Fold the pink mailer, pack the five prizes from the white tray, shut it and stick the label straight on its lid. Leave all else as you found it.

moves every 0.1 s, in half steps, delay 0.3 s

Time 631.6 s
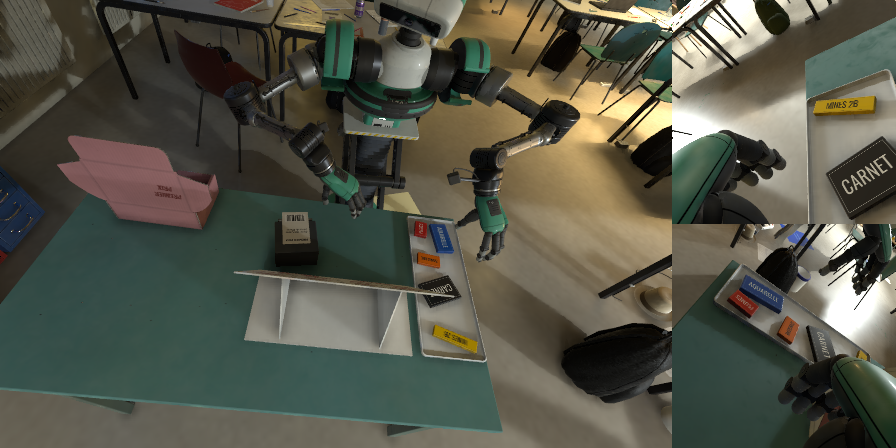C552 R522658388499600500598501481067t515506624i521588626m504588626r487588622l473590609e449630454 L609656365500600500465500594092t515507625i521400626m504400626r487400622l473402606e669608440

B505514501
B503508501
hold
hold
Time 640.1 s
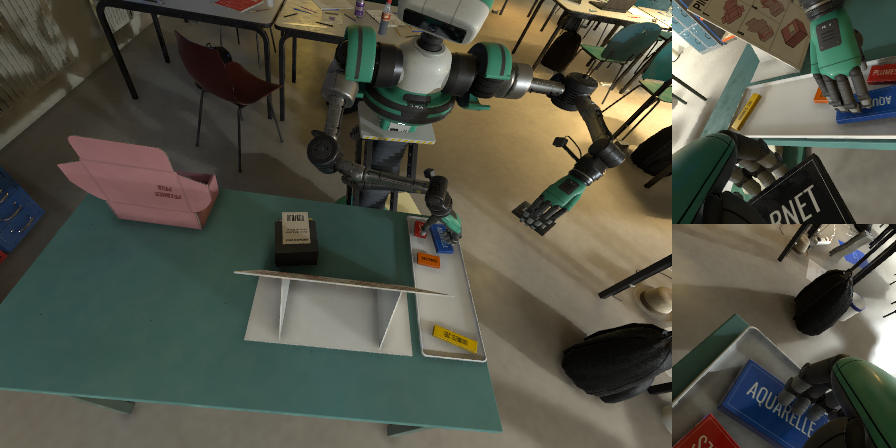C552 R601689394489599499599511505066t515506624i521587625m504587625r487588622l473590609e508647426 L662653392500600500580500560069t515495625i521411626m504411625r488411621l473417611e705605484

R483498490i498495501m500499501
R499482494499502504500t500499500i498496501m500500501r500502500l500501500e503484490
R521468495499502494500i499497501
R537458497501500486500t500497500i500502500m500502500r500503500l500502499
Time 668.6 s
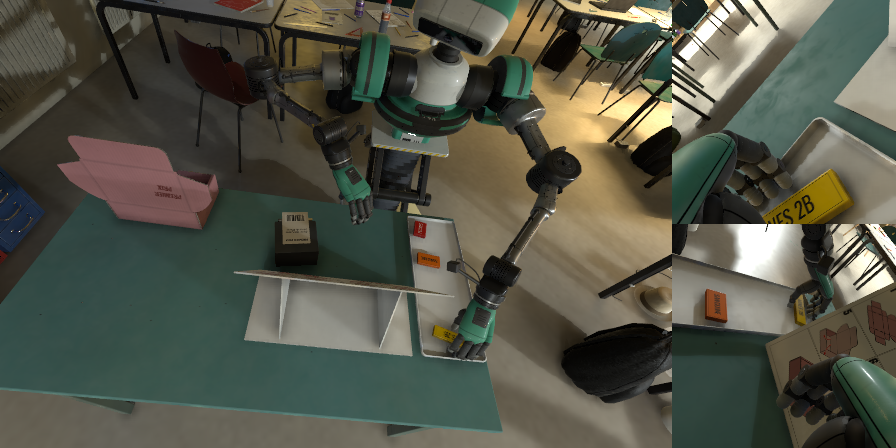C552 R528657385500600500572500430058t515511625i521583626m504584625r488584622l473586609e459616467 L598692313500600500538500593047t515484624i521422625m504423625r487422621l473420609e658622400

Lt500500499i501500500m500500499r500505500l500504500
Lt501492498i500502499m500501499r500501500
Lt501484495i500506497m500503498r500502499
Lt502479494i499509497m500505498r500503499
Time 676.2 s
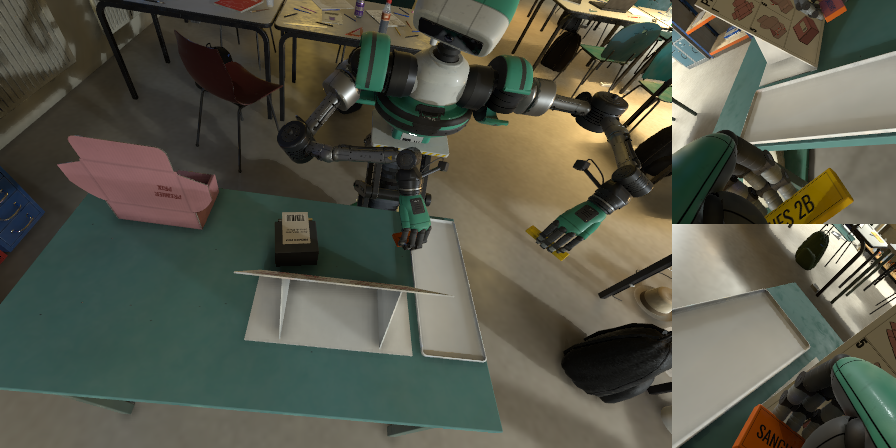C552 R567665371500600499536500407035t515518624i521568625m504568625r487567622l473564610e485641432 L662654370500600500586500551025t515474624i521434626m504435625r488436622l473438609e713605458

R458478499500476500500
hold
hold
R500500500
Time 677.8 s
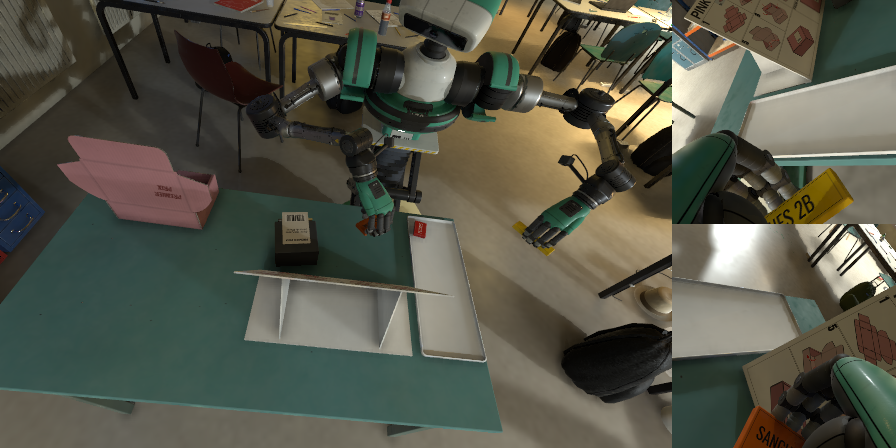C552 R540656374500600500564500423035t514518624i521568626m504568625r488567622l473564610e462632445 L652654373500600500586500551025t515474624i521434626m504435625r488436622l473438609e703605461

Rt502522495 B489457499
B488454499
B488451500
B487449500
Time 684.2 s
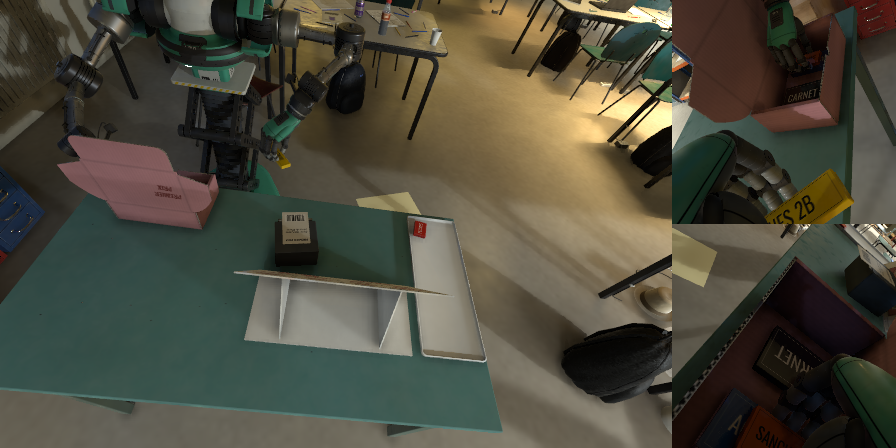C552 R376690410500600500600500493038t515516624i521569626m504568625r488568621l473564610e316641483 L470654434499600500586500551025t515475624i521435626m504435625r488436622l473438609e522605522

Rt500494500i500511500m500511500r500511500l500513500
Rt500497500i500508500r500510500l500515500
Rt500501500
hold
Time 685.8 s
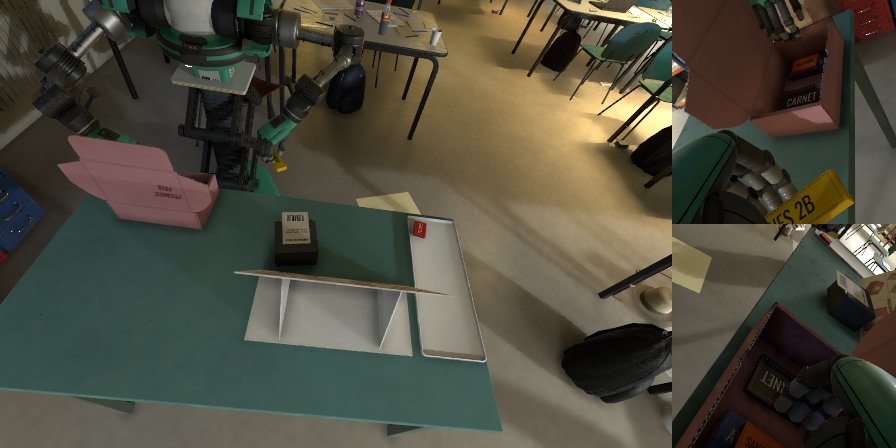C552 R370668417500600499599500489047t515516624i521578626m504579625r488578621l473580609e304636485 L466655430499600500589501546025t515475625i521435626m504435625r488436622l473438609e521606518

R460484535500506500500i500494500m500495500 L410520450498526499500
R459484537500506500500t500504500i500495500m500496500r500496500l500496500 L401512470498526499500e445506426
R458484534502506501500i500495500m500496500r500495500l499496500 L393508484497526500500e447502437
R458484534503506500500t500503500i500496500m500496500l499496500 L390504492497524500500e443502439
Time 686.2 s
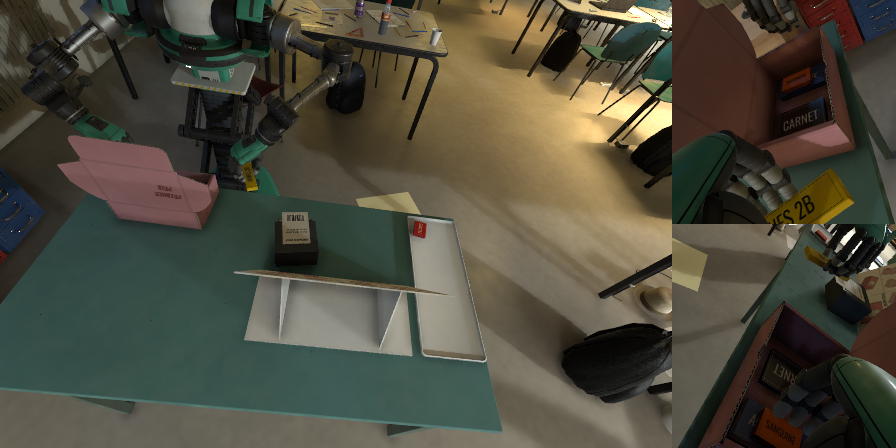C552 R362665424500600499599500485037t515521624i521572625m504574625r488571621l473574609e295636492 L449661415500600501596500527025t515475625i521435626m504435625r488436622l473438609e512609496

R460484535503506500500t500503500i500494500m500496500r500495500l500495500 L389506493500524500500e436506441
R461484533500506500500t500504500m500496500r500496500l500495500 L389504493500524500500e431506445
R461484533500506500500t500506500i500495500m500496500r500495500l500494500 L395508495500522500500e429508448
R458486534500506500500t500504500m500496500l500495500 L419524496497518500500e441514462
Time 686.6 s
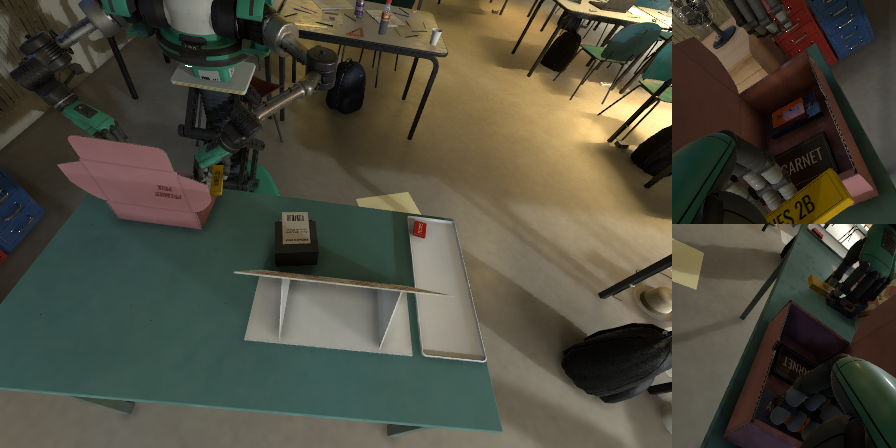C552 R353662431500600500598500480028t515524624i521566626m504568625r488566621l472570609e287634500 L427663412500600500600500509025t515475625i521435626m504435625r488436622l473438609e500611481

R462486532502506501500t500504500m500496500 L445542494497512500500
R477488521t500504500m500496500 L475562494
Rt500502500i500499500m500499500 L492576497
Rt500505499i500496499m500499500 L501578496
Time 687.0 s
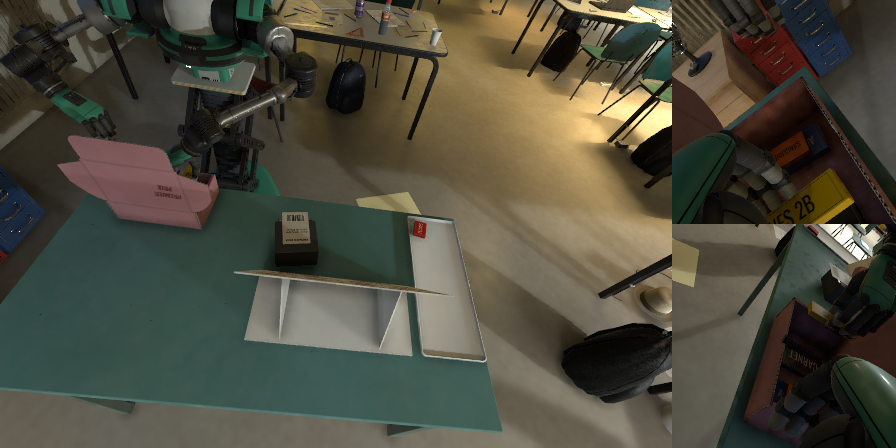C552 R344659438500600499597500476017t515530624i521560626m504563625r488561621l472563609e279632509 L408667411500600500600500494025t515475625i521435626m504435625r488436622l473438609e486612470

Rt500501500i500499500m500499500 L501570496
Rt500503499i500499499 L500556497e488520499
Rt500507498i499497499m500498499 L500540500
Rt500500501i500502500m500499500 L500520500
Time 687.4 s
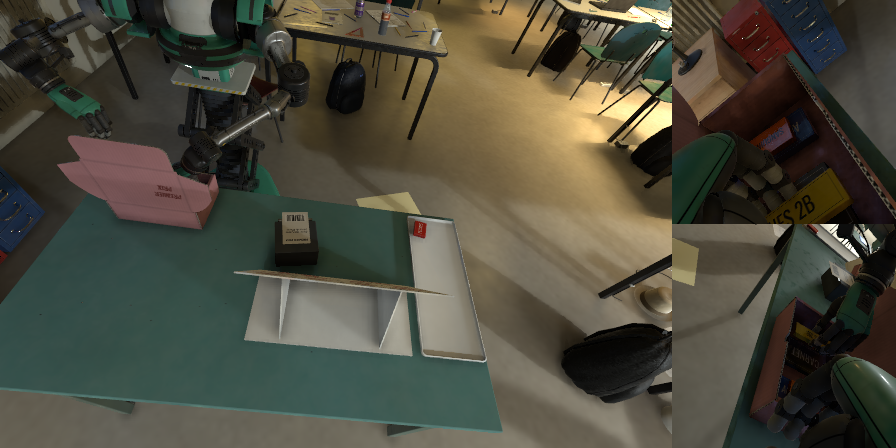C552 R343658440499600500597501475010t515534624i521558625m504561625r488561621l472562609e277630512 L405682410500600500600500493025t515475625i521435626m504435625r488436622l473438609e481619469

Lt500485496i499508497m500505498
R500500500 Lt500495499i500503499m500502499r500501500
Lt500501500i500499500m500499500r500499500l500499500
Lt500501500i500499500m500498500r500498500l500498500
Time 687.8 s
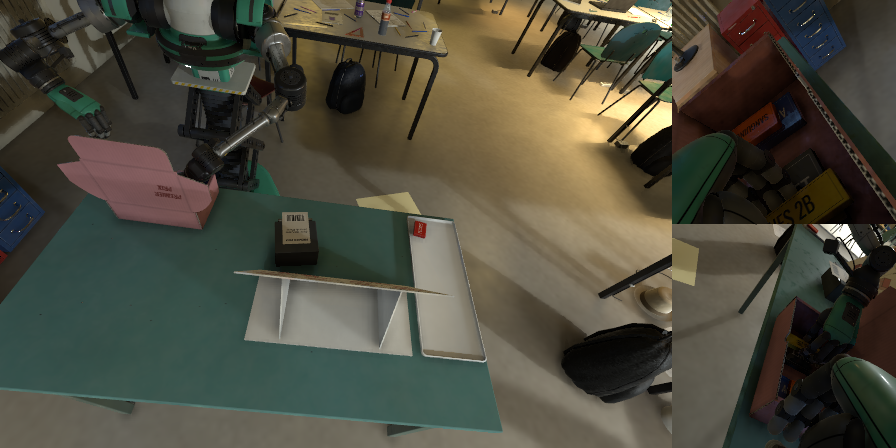C552 R343657440499600500597501475007t515537624i521558625m504559625r488561621l472562609e277630512 L405689409500600500600500493025t515475625i521435626m504435625r488436622l473438609e479623469

Lt500501500i500498500m500498500r500497500l500497500
Lt500502500i500498500m500497500r500497500l500497500
Lt500505500i500493500m500494500r500493500l500493500
Lt500507500i500492500m500492500r500491500l500486500
Lt500504500l500489500
Ll500493500
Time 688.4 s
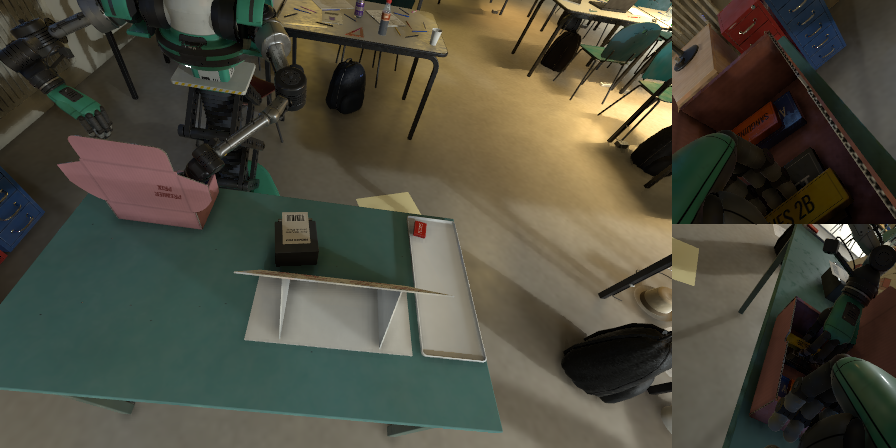C552 R343658440499600500597501475010t515534625i521560625m504559625r488561621l472562609e277630512 L405689409500600500600500493030t515477625i521432626m504432625r488433622l473435609e479623469

hold
hold
hold
hold
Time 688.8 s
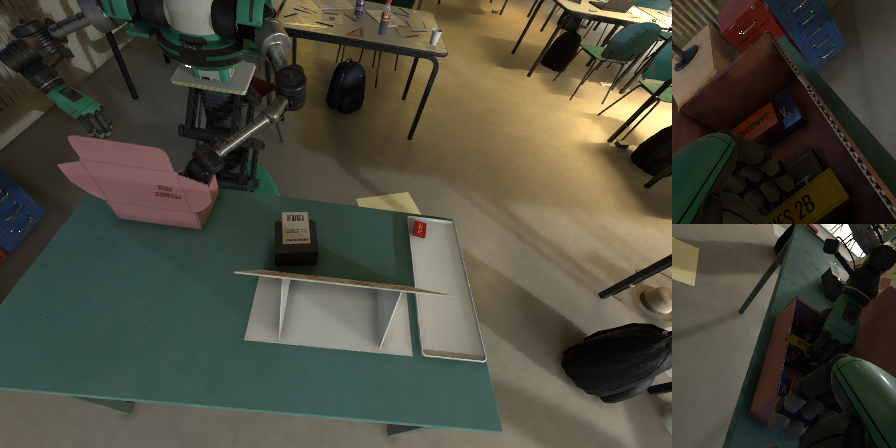C552 R343658440499600500597501475010t515534625i521560625m504559625r488561621l472562609e277630512 L405689409500600500600500493043t515483625i521424626m504424625r488424622l473422610e479623469

L500466503
L501432506
L503410510500498500500
L507412515500494500500t500501500i500498500m500498500r500498500l500498500e530458507
L516432519500484500500e541462518
L528458523502472501500m500498500e553472529
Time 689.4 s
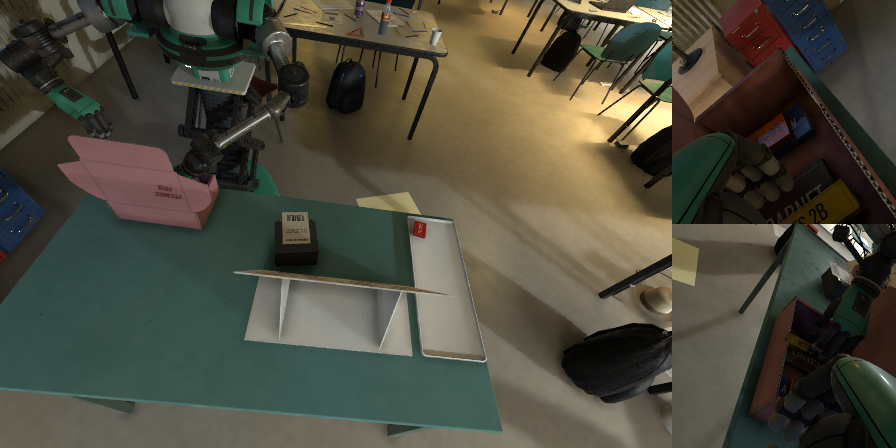C552 R343658440499600500597501475010t515534625i521560625m504559625r488561621l472562609e277630512 L405681410500600500600500493043t515483625i521424626m504424625r488424622l473422610e481620469

L536478526502464501500t500502500i500498500m500498500r500498500l500498500
L538484525502462501500t500502500m500498500
L538486525500460500500t500503500i500497500m500497500r500497500l500497500
L538486525500460500500i500498500m500498500
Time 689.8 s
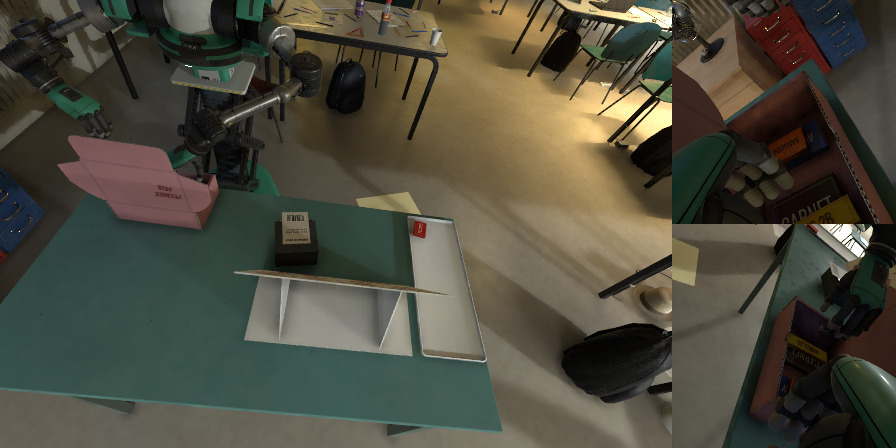C552 R343658440499600500597501475010t515534625i521560625m504559625r488561621l472562609e277630512 L410668414500600500600500508046t515484625i521422626m504422625r488422622l473420610e489613473

L537486527500460500500t500503500i500497500m500497500r500497500l500497500
L537486527502460501500
L537488527503460500500t500503500i500497500m500497500r500497500l500498500
L538488525501460498500t500503500
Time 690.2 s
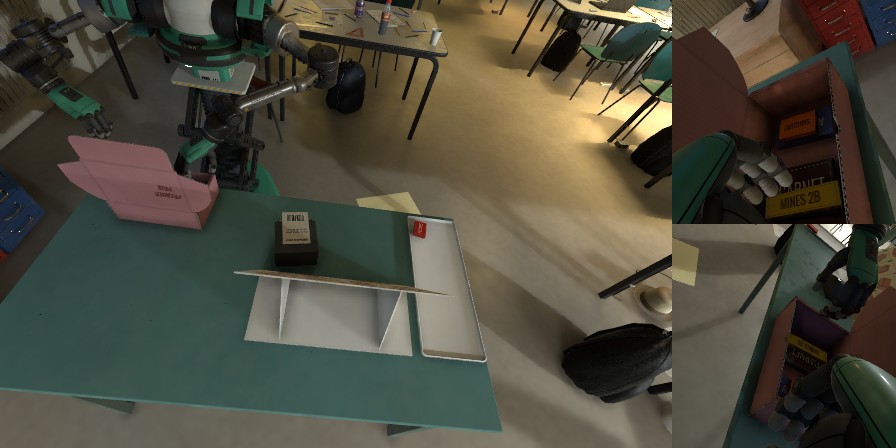C552 R343658440499600500597501475010t515534625i521560625m504559625r488561621l472562609e277630512 L417666419500600499595500533051t515486625i521420626m504419625r488419622l473417610e501610482

L538488525500462500500t500504500i500497500m500497500r500497500l500498500
L538486525500462500500l500498500
L537486527500460500500t500503500i500497500m500497500r500497500l500498500
L537486527501460498500t500503500i500497500m500497500r500497500l500497499
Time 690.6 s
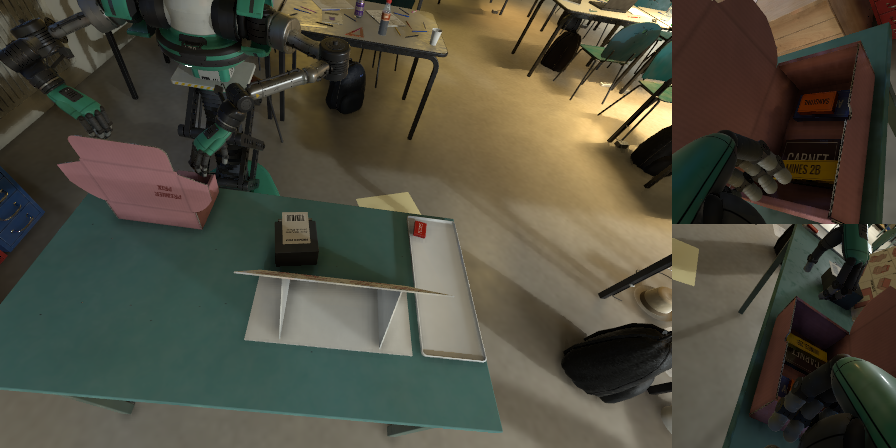C552 R343658440499600500597501475010t515534625i521560625m504559625r488561621l472562609e277630512 L426663425500600500579500561058t515490625i521416626m504416625r487416622l473414610e509607491

L538488525503460500500t500503500i500497500m500497500r500497500
L538488525502460501500t500503500i500497500m500497500r500497500l500497499
L538488525500460500500t500503500r500497500
L534488525501462498500i500498500m500498500
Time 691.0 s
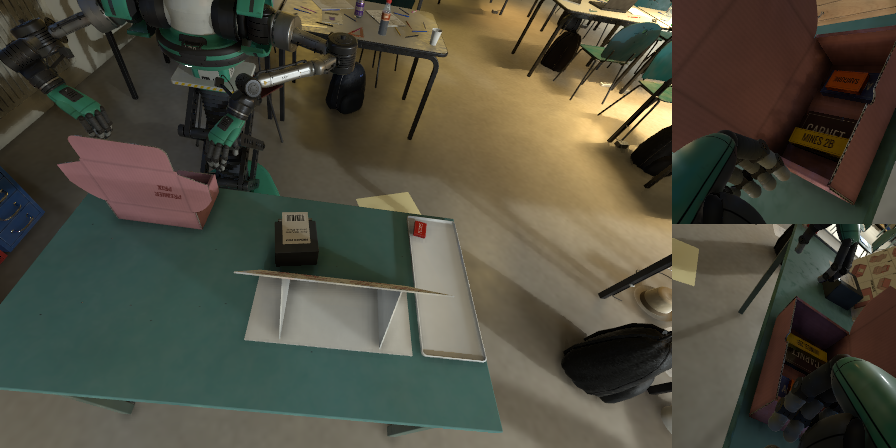C552 R343658440499600500597501475010t515534625i521560625m504559625r488561621l472562609e277630512 L434660430500600500558500581066t515494625i521413626m504413625r487412622l473411609e515606501

L521490515501476498500
L508496506
hold
hold
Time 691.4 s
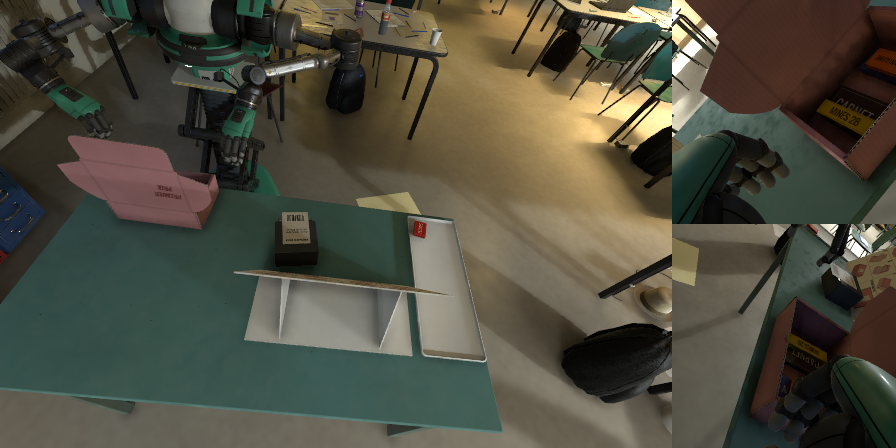C552 R343658440499600500597501475010t515534625i521560625m504559625r488561621l472562609e277630512 L441658435500600500534500594071t515497625i521410626m504410625r487409622l473408608e518606509

hold
hold
B500503500
B501509501
B503517501
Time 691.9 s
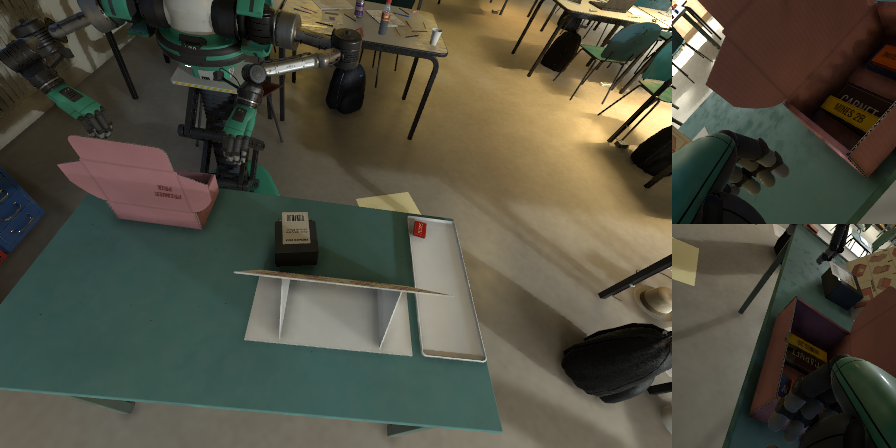C552 R343658440499600500597501475010t515534625i521560625m504559625r488561621l472562609e277630512 L442658435500600500533500594072t515497625i521410626m504410625r487409622l473408608e518606510

R506498499 B504525502
B505532502
R506498499500500500500 B505538502
R502498501 B506544503
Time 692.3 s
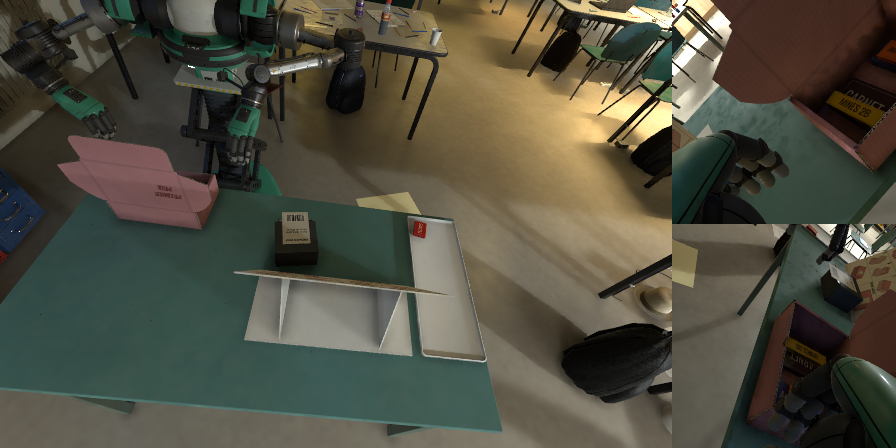C552 R347658439500600500597500475010t515534625i521560625m504559625r488561621l472562609e281630511 L446657435500600500533500595072t515497625i521410626m504410625r487409622l473408608e522606509

B507550503
B508555504
R504500498 B508560504
B509564504
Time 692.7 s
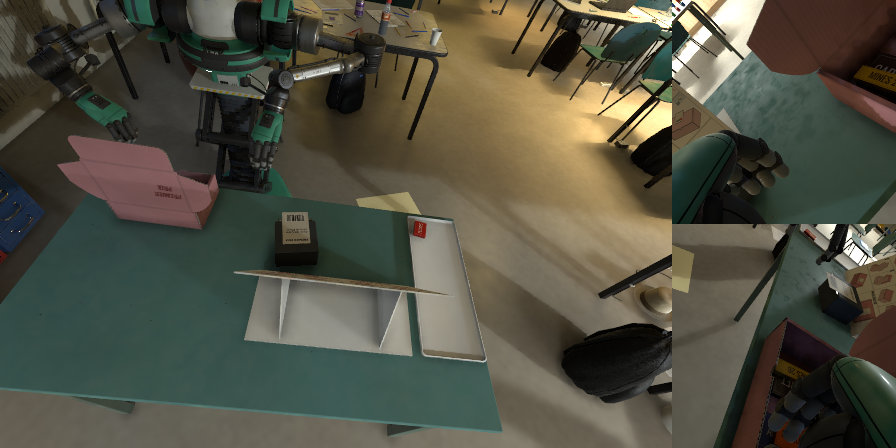C552 R365658435500600500597500476010t515534625i521560625m504559625r488561621l472562609e296630507 L464657431500600500532500595072t515497625i521410626m504410625r487409622l473408608e537606506

B510567504
B510569505
B510571505
B510572504
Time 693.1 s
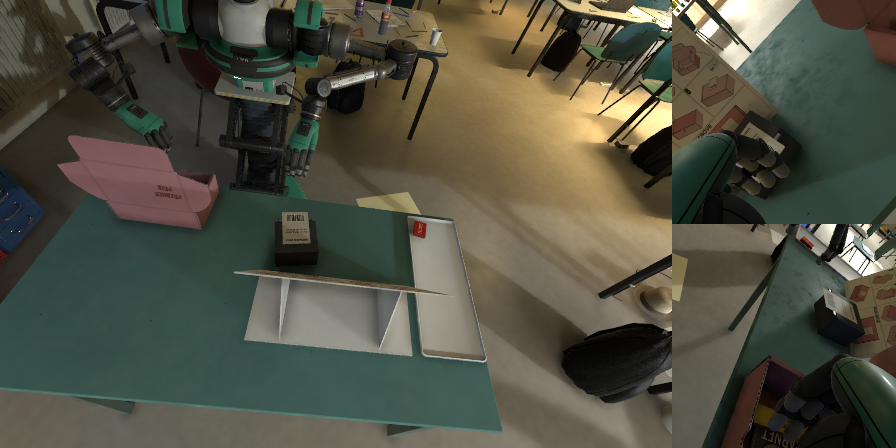C552 R391658429500600500597500477010t515534625i521560625m504559625r488561621l472562609e321630500 L490658427500600500531500595072t515497625i521410626m504410625r487409622l473408608e562606503

B510572504
B510571505
B510570505
B510568504
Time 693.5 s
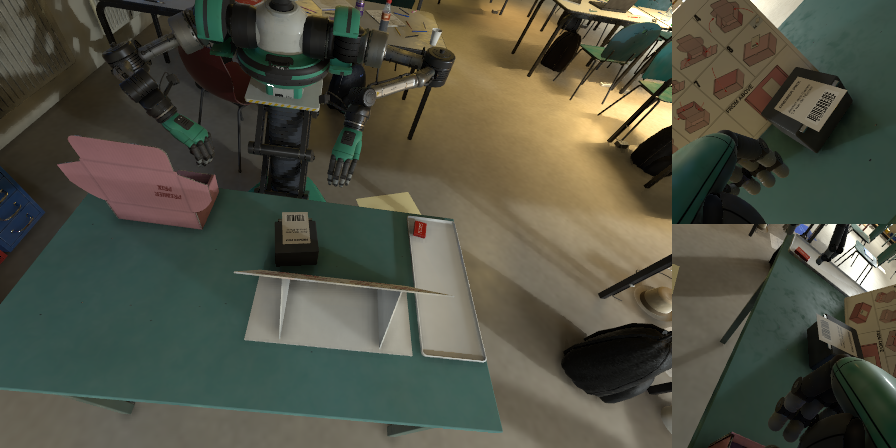C552 R422658423500600500598500478010t515534625i521560625m504559625r488561621l472562609e350630493 L521658421500600500530500596072t515497625i521410626m504410625r487409622l473408608e592606499

B509565504
B509562504
B508557504
B508552504
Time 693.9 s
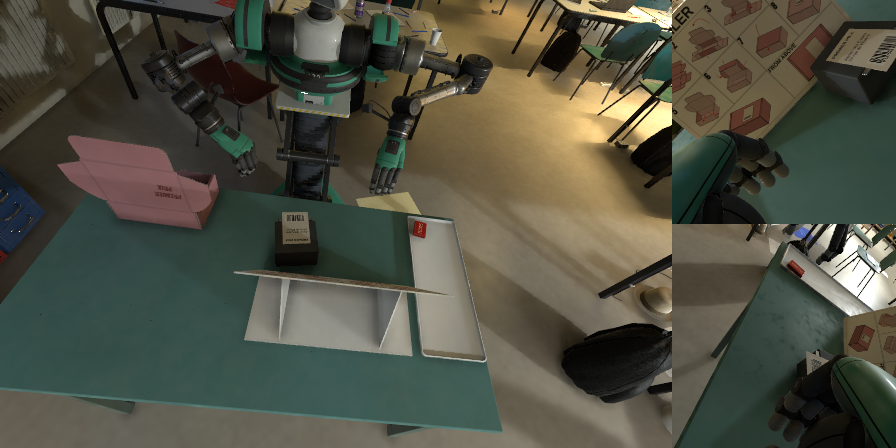C552 R453658417500600500598500480010t515534625i521560625m504559625r488561621l472562609e380630486 L551658417500600500528500596072t515497625i521410626m504410625r487409622l473408608e621606495

B507547503
B506541502
B504534502
B504528502
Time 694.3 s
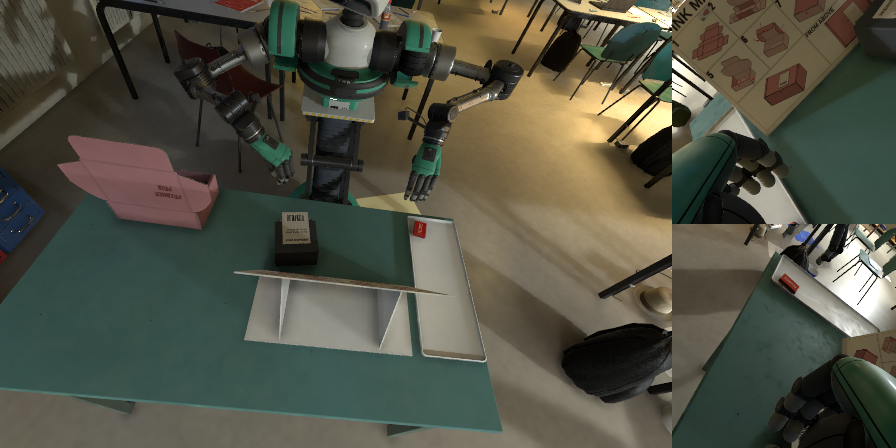C552 R477657412499600500598501481010t515534625i521560625m504559625r488561621l472562609e404630480 L576658413500600500527500596072t515497625i521410626m504410625r487409622l473408608e646606492

B503521502
B502513501
B501506501
hold
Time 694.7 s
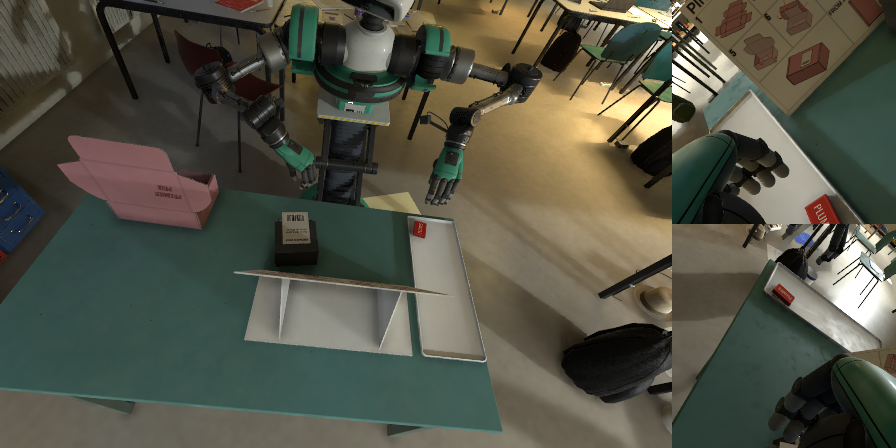C552 R491657410499600500598501481010t515534625i521560625m504559625r488561621l472562609e420630477 L590658411500600500527500596072t515497625i521410626m504410625r487409622l473408608e661606490

hold
hold
hold
L501524486
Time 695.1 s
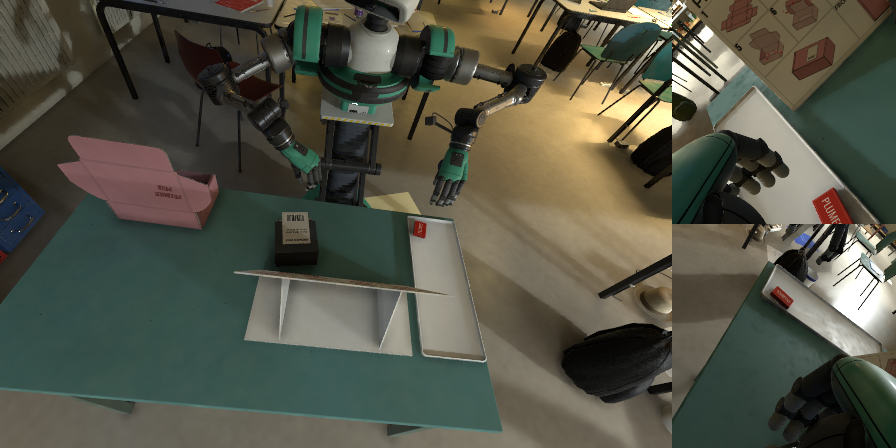C552 R494658409500600500598500481010t515534625i521560625m504559625r488561621l472562609e423630476 L593658411500600500526500596072t515497625i521410626m504410625r487409622l473408608e665606490

L498548472
L498560466
L498560466
L499560467
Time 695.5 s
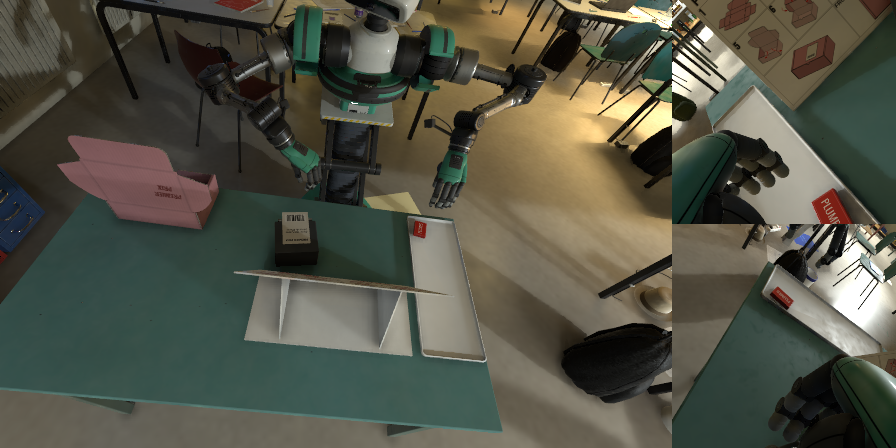C552 R494657409500600500598500481010t515534625i521560625m504559625r488561621l472562609e423630476 L593661409500600500527500596072t515497625i521410626m504410625r487409622l473408608e664606489

L501554468
L500534480
hold
hold
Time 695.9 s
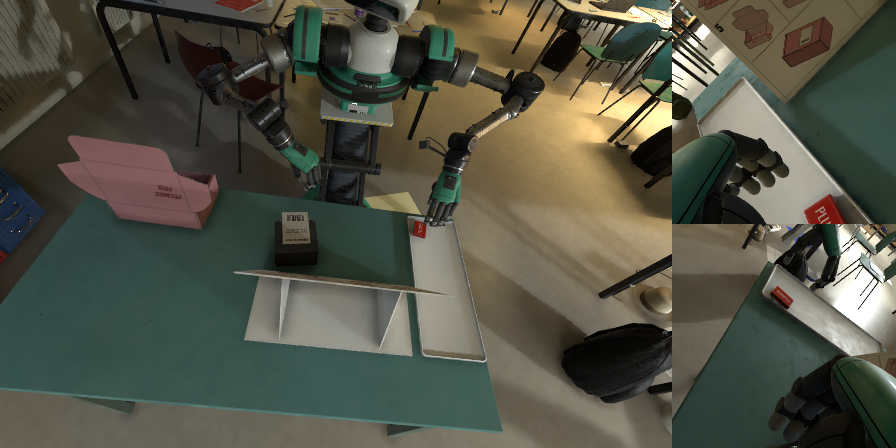C552 R494658409500600500598500481010t515534625i521560625m504559625r488561621l472562609e423630476 L592673402500600501527499596072t515497625i521410626m504410625r487409622l473408608e662609482

hold
hold
L502532501
L503562500
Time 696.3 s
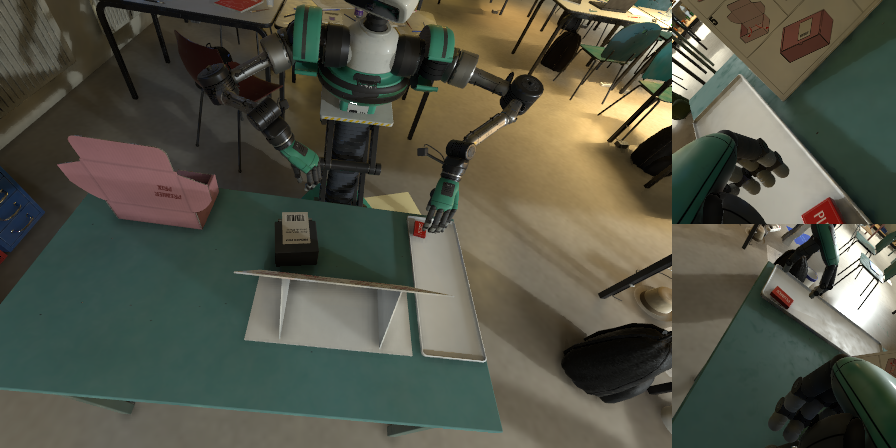C552 R494658409500600500598500481010t515534625i521560625m504559625r488561621l472562609e423630476 L592676400500600500526500596072t515497625i521410626m504410625r487409622l473408608e661611480

L502570501
L500556500e492512487
L500542500
L500530500
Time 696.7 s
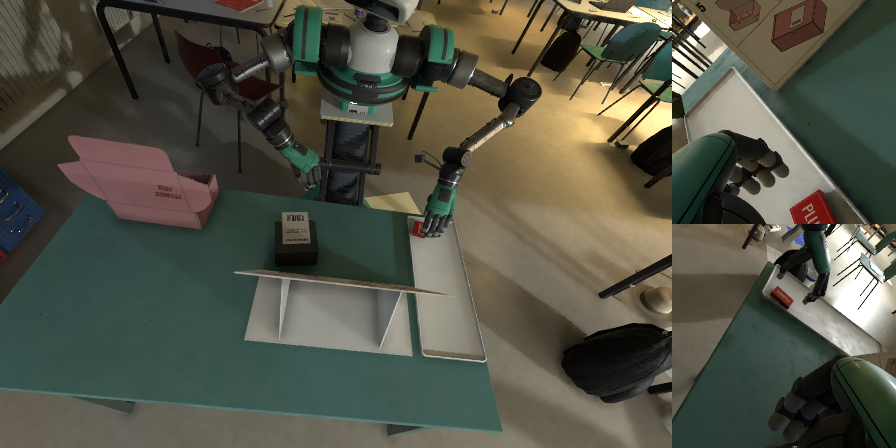C552 R494658409500600500598500481010t515534625i521560625m504559625r488561621l472562609e423630476 L592684400500600500527500596072t515497625i521410626m504410625r487409622l473408608e660613479

L500516503
L500506503500498500500
L502506501
L502506501t500496500i500502500m500502500
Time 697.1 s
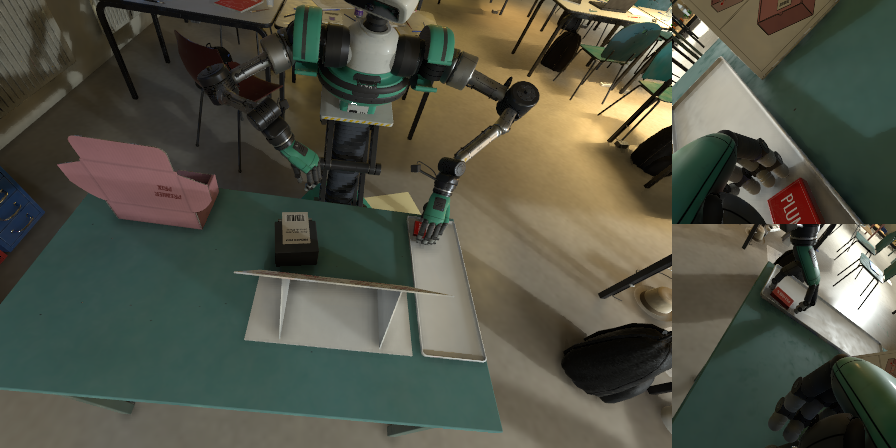C552 R494658409500600500598500481010t515534625i521560625m504559625r488561621l472562609e423630476 L592692400500600500526500596072t515497625i521410626m504410625r487409622l473408608e659615477

Lt501490500i500505500m500503500r500506500l500505501
Lt501483500i500508500m500505500
L502504501t501479499i500510500m500507500r500506500l500505501
L502494501t501480498i500511500m500508500r500505500l500504500
L503478500t501482497i499512499m500509499r500507500l500506500
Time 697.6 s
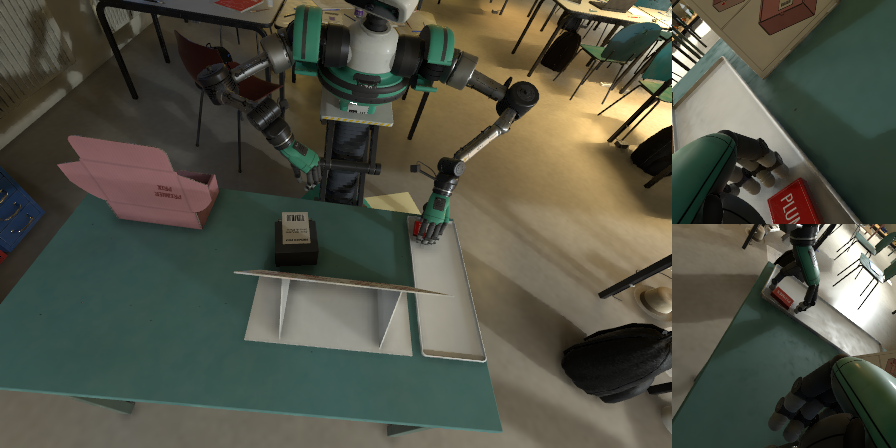C552 R494658409500600500598500481010t515534625i521560625m504559625r488561621l472562609e423630476 L592692400500600500526501597070t515496625i521411626m504410625r487410622l473409609e659615477

L501438498i499514499m500510499r500506500l500506500
L498408499r500504500
L499430502t501482497
L499472502i500512499
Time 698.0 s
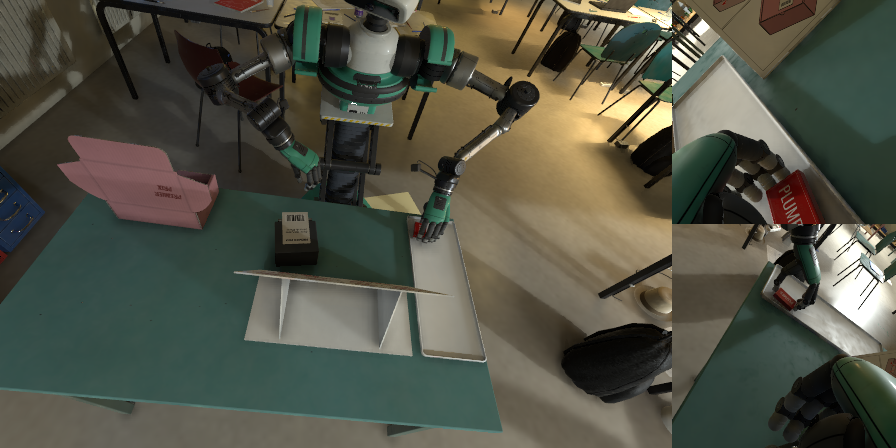C552 R494658409500600500598500481010t515534625i521560625m504559625r488561621l472562609e423630476 L592691400500600500526500597055t515485625i521415626m504415625r487419622l473417609e659615478

hold
hold
hold
hold
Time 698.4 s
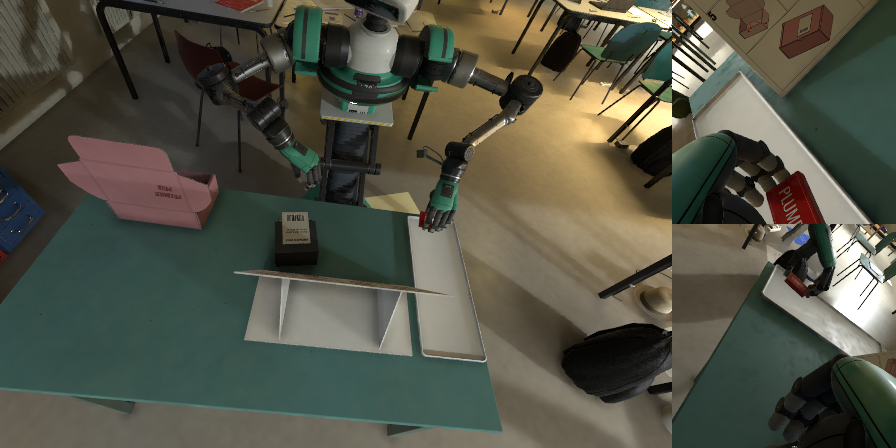C552 R494657409500600500598500481010t515534625i521560625m504559625r488561621l472562609e423630476 L592678401500600500526500597055t516487624i521417626m503417625r487422622l473420609e661611480

L493484502500516500500
L485468504500530500500
L481462506500536500500
L480462507500538500500t499481497
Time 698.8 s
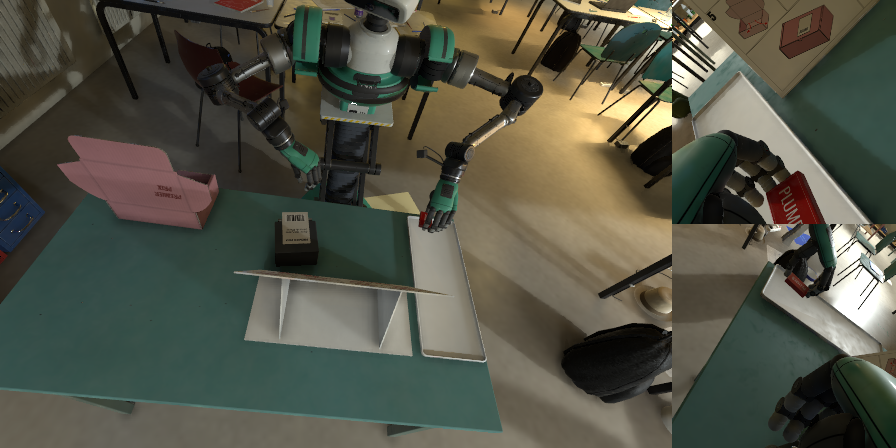C552 R494658409500600500598500481010t515534625i521560625m504559625r488561621l472562609e423630476 L592678400500600500526500597055t516487624i521417626m503417625r487423622l473420609e661611480

L481462509500538500500
L482462507500538503500
L482464507500538503500e496484492
L481464506500538500500
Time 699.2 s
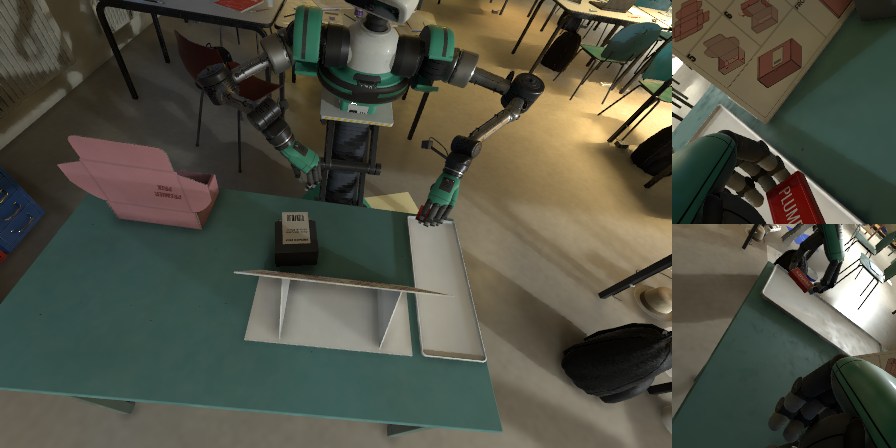C552 R494658409500600500598500481010t515534625i521560625m504559625r488561621l472562609e423630476 L589671401500600500548500588055t515487624i521417626m503417625r487423622l473421609e661609481

L480462507500536500500
L480462507500536500500
L481462506500538500500
L482466507500536500500
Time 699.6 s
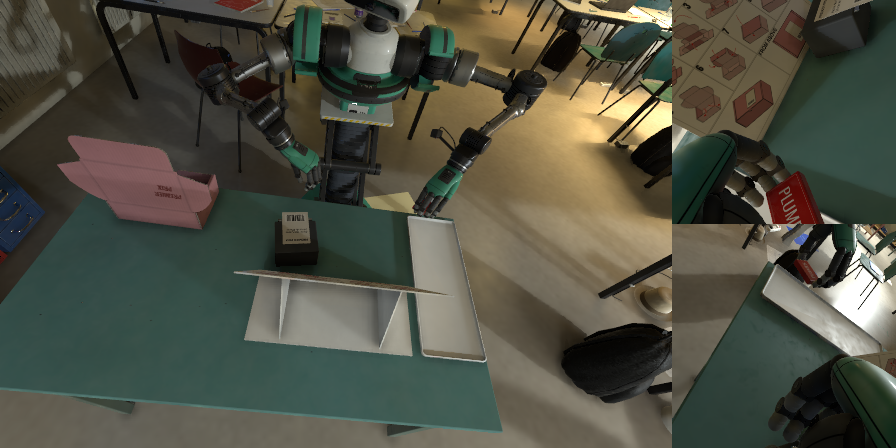C552 R494658409500600500598500481010t515534625i521560625m504559625r488561621l472562609e423630476 L585664403500600500570500571055t514487624i521417626m503416625r487423622l473421609e661607480

L489478505502522501500t502481497m501508499
hold
L500498500
L500500500500500500500
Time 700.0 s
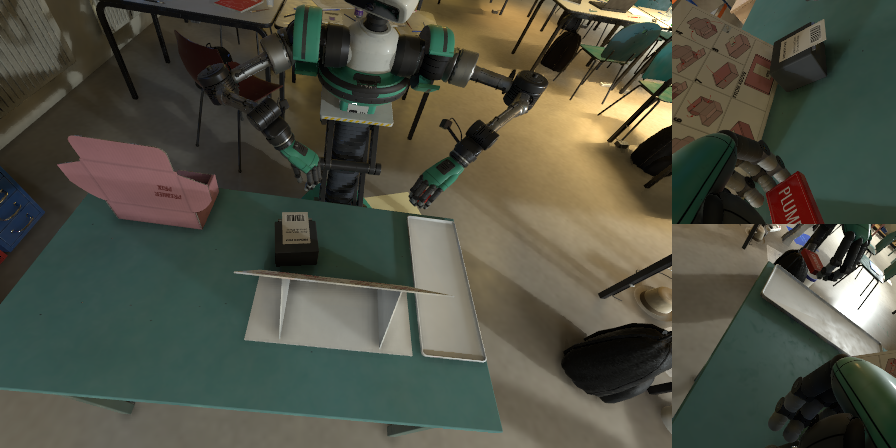C552 R494658409500600500598500481010t515534625i521560625m504559625r488561621l472562609e423630476 L581657404500600500585500553055t514487624i521417626m503416625r487423622l473421609e659606477

hold
hold
B500497500
B499492500
B498486499
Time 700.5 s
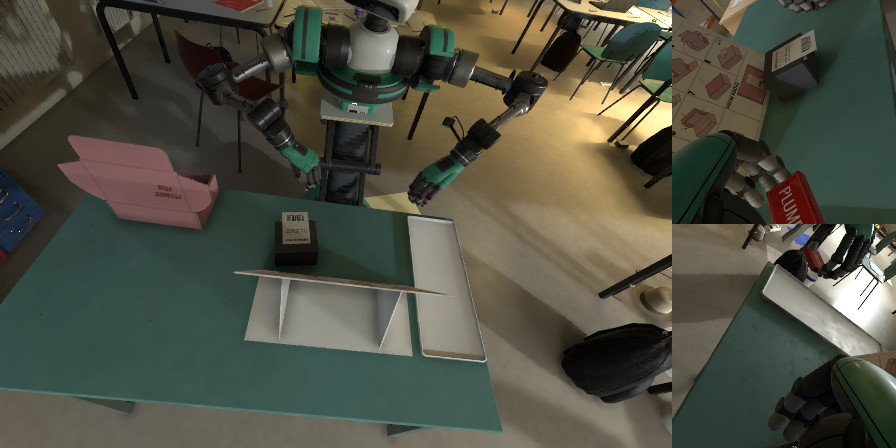C552 R494658409500600500598500481010t515534625i521560625m504559625r488561621l472562609e423630476 L580655405500600500588500547055t515487624i521417626m504416625r487423622l473421609e659606476

B497481498
B496475498
B495470498
B495464498
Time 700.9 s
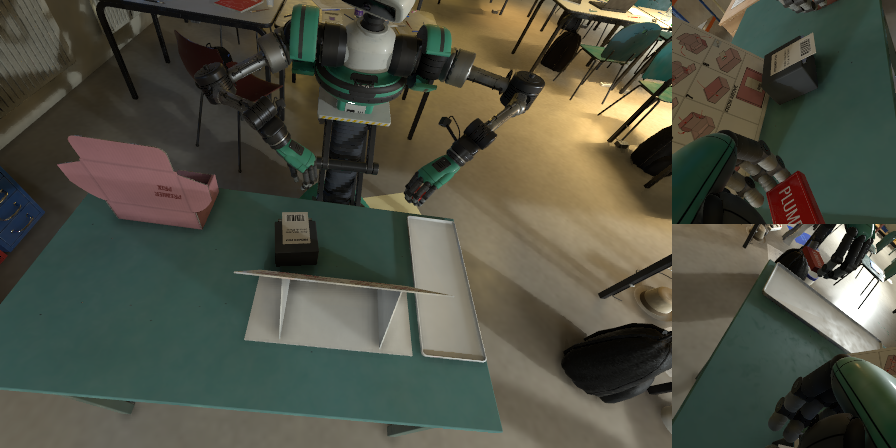C552 R491658409499600500598501481010t515534625i521560625m504559625r488561621l472562609e420630477 L578655405499600500588500547055t515487624i521417626m504416625r487423622l473421609e656606476

B495460498
B494455498
B493451497
B492447496
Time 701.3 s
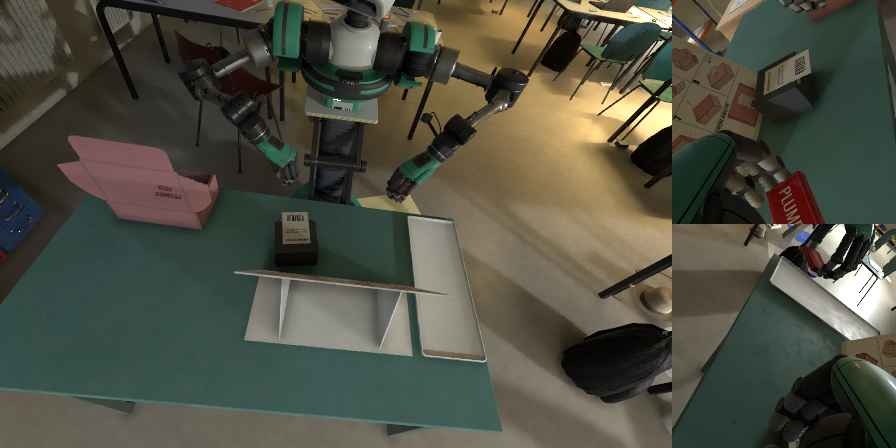C552 R476657412499600500598501481010t515534625i521560625m504559625r488561621l472562609e408630480 L562655407499600500589500546055t515487624i521417626m504416625r487423622l473421609e643606477

B492445496
B491442497
B491440497
B491438496
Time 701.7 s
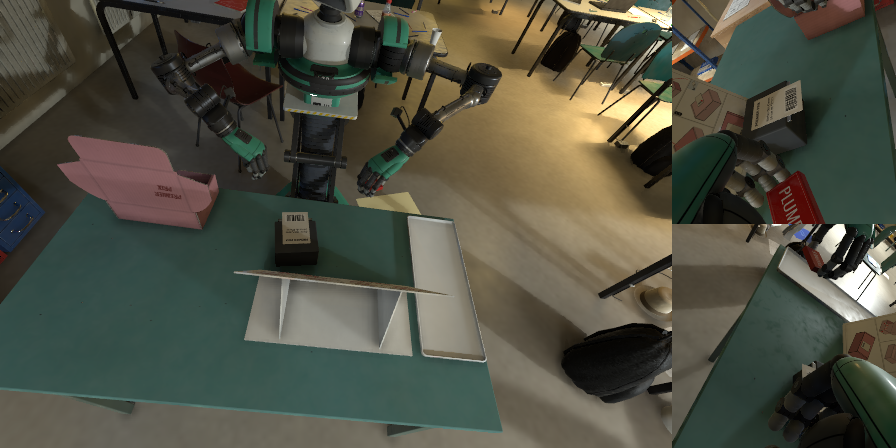C552 R454658416500600500598500480010t515534625i521560625m504559625r488561621l472562609e387630484 L540655410499600500589500546055t515487624i521417626m504416625r487423622l473421609e623606480

B491437496
B491436496
B491437496
B491438496
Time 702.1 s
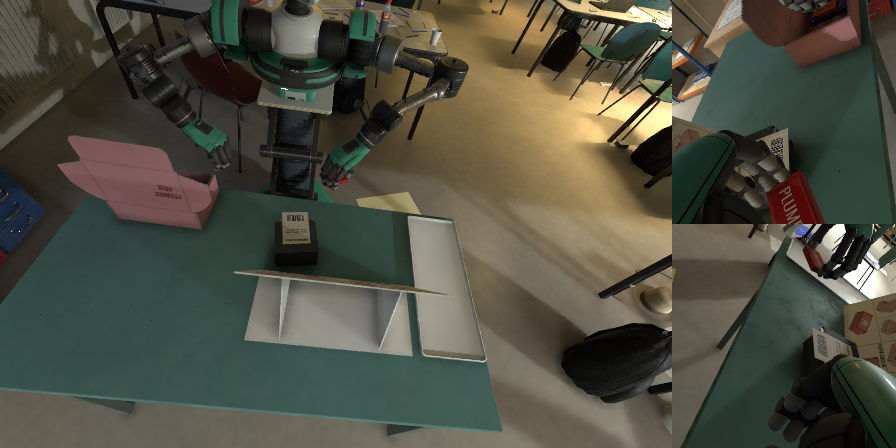C552 R428658421500600500598500479010t515534625i521560625m504559625r488561621l472562609e362630489 L514655414500600500589500545055t515487624i521417626m504416625r487423622l473421609e598606483

B491439496
B492441496
B492443496
B492446497
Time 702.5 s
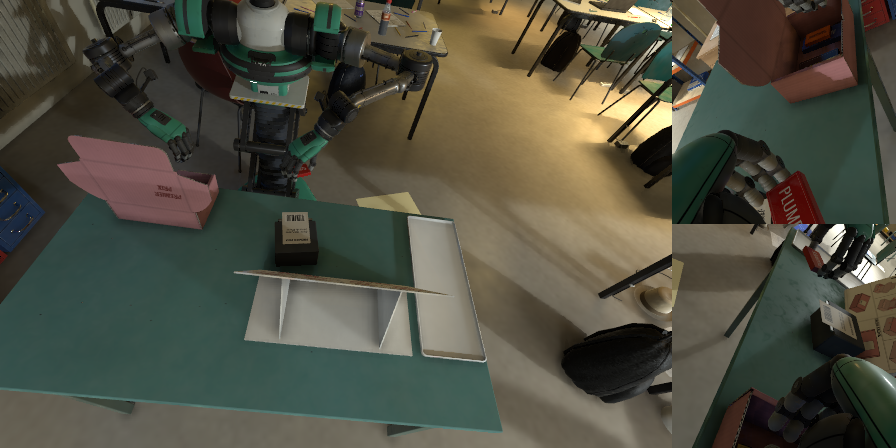C552 R400658426500600500597500478010t515534625i521560625m504559625r488561621l472562609e336630496 L486655419500600500590500544055t515487624i521417626m504416625r487423622l473421609e571606486

B492449497
B493454497
B494458497
B495462498
